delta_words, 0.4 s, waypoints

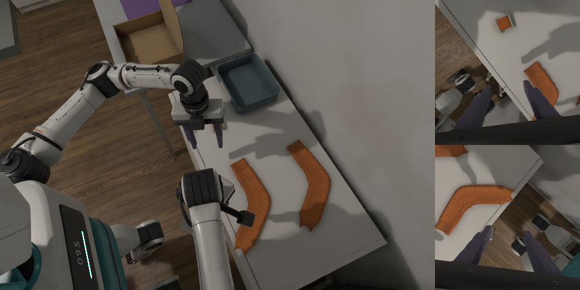R -40 690 110, 2 100 -5, -57 -3 -82, 70. L -64 717 344, 8 98 -16, 100 -9 -2, 69. Base. Camera 855, -4 90 43, 100 5 0

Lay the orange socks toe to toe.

R right 30 down 18 near 10 tipnear 1 cw 28 tipright 2 close 15 L right 49 down 5 near 25 tipaway 0 close 17
